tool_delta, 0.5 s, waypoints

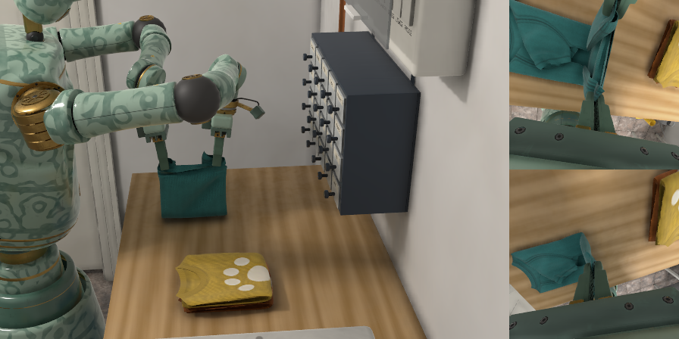R -97 719 1449, -13 98 -17, 6 -16 -99, 4. L -222 722 1436, 15 98 -14, 7 -15 -99, 4. Base. Camera 1631, 0 46 89, 100 1 0

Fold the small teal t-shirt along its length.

R500543507500499506496 L499538505499499506496 B501516532
